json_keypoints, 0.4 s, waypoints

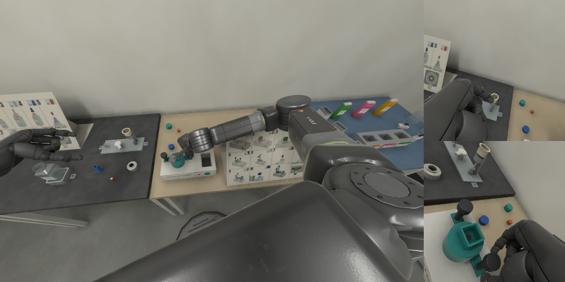R 410 -57 126, 0 -1 -100, 95 31 -1, 18, tips 15 23 124, 16 71 125, 6 43 67, -10 41 58, -21 40 53. L 404 238 369, 18 -69 -70, -97 -25 0, 54, tips 16 0 125, 15 -93 126, 6 -44 74, -10 -40 66, -22 -39 59. Base. Head -23 54. Camera 59 -27 689, 53 -23 -81, -39 -92 0
{"right": {"points": [410.5, -54.9, 245.9, 391.8, -62.6, 126.0, 428.4, -50.7, 125.7], "thumb": [15.5, 23.5, 124.4], "index": [15.9, 70.7, 125.5], "middle": [6.4, 43.2, 67.3], "ring": [-10.0, 41.5, 58.3], "little": [-21.3, 39.7, 52.7]}, "left": {"points": [382.7, 320.3, 453.3, 368.2, 228.3, 369.1, 439.7, 246.9, 368.9], "thumb": [15.5, 0.3, 124.6], "index": [15.2, -93.4, 125.6], "middle": [6.2, -43.7, 73.8], "ring": [-10.2, -40.1, 66.0], "little": [-21.8, -39.3, 59.1]}, "base": [0.0, 0.0, 0.000], "head": [-0.400, 0.948]}

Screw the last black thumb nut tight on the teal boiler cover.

{"right": {"points": [411.5, -56.8, 247.0, 401.6, -74.1, 127.1, 419.9, -40.4, 126.8], "thumb": [15.1, 24.0, 124.4], "index": [15.2, 69.9, 125.6], "middle": [6.4, 43.2, 73.3], "ring": [-9.9, 39.9, 64.1], "little": [-20.6, 39.3, 59.8]}, "left": {"points": [383.2, 320.5, 453.4, 368.8, 228.7, 368.9, 440.6, 247.3, 369.0], "thumb": [15.5, 0.5, 124.6], "index": [15.2, -93.2, 125.6], "middle": [6.2, -43.7, 74.0], "ring": [-10.2, -40.1, 65.5], "little": [-21.6, -39.3, 59.1]}, "base": [-0.1, 0.1, 0.000], "head": [-0.400, 0.947]}
